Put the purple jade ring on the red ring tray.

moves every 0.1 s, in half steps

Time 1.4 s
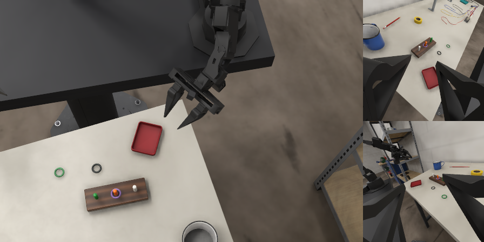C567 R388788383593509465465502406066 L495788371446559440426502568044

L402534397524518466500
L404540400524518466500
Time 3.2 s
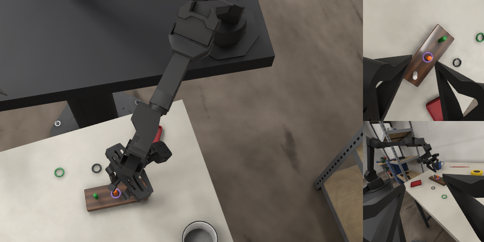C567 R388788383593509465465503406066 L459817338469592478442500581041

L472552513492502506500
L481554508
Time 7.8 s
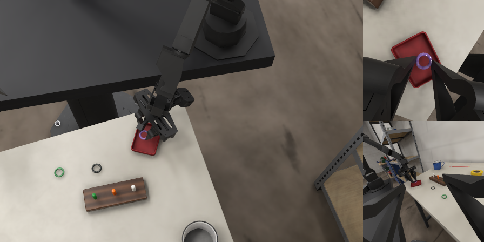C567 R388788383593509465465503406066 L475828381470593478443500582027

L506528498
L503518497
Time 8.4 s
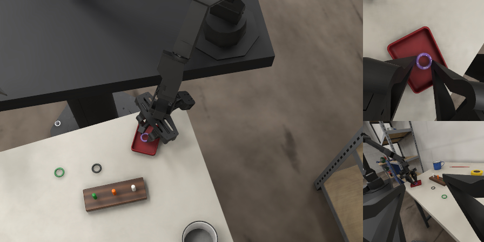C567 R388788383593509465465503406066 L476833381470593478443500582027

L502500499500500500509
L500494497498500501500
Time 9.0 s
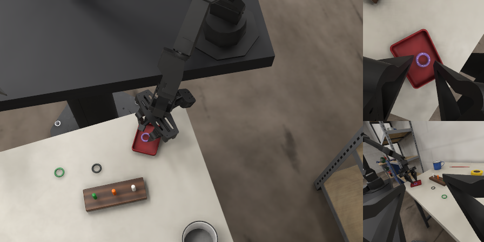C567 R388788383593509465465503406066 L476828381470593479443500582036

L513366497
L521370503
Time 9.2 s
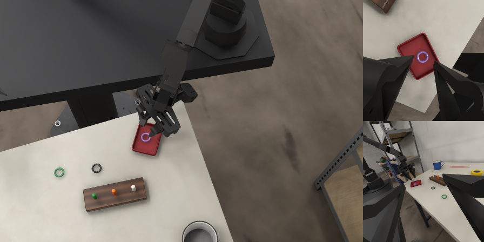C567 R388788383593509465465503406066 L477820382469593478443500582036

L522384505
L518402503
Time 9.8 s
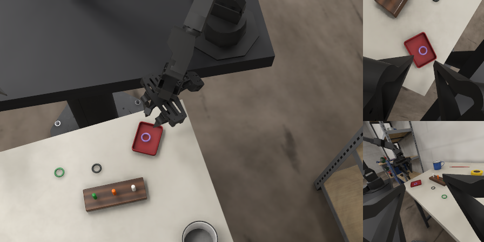C567 R388788383593509465465503406066 L481810384469593478443501582036

hold
hold
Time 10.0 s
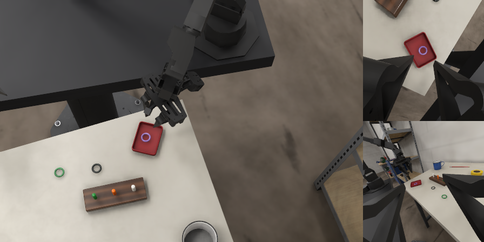C567 R388788383593509465465503406066 L481810384469593478443501582036

hold
hold
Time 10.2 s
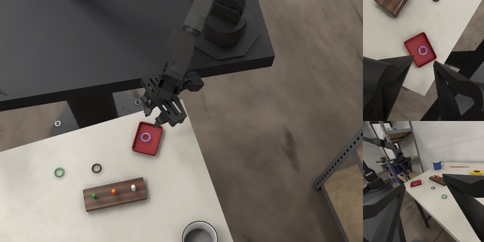C567 R388788383593509465465503406066 L481810384469593478443501582036

hold
hold
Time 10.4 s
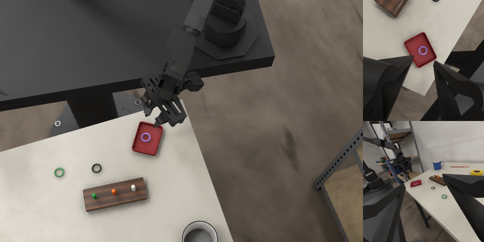C567 R388788383593509465465503406066 L481810384469593478443501582036

hold
hold
hold
hold
hold
hold
hold
hold
hold
hold
hold
hold
hold
hold
hold
hold
hold
hold
hold
hold
hold
hold
hold
hold
hold
hold
hold
L498466491
hold
hold
hold
hold
L498466491
hold
hold
hold
hold
hold
hold
L498466491493498504500
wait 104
done
